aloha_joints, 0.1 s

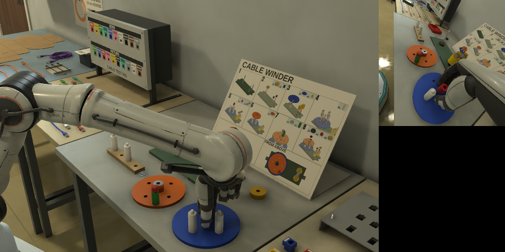R joints 69 26 82 6 100 -132, 377 -453 33, -4 8 -100, 90 45 0, 27, tips 21 42 177, 34 91 178, 9 90 178, -15 60 80, -31 59 72. Torso joints 306. Base. Camera -357 -873 700, 76 48 -45, 52 -85 -2
[1.197, 0.451, 1.427, 0.108, 1.743, -2.309, 0.20, 0.021, 0.042, 0.177, 0.034, 0.091, 0.178, 0.009, 0.090, 0.178, -0.015, 0.060, 0.080, -0.031, 0.059, 0.072, 0.306, 0.000, 0.000, 0.000]

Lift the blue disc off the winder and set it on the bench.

[1.198, 0.431, 1.371, 0.067, 1.823, -2.301, 0.24, 0.021, 0.039, 0.177, 0.034, 0.092, 0.178, 0.009, 0.094, 0.178, -0.015, 0.057, 0.089, -0.031, 0.057, 0.079, 0.307, 0.000, 0.000, 0.000]
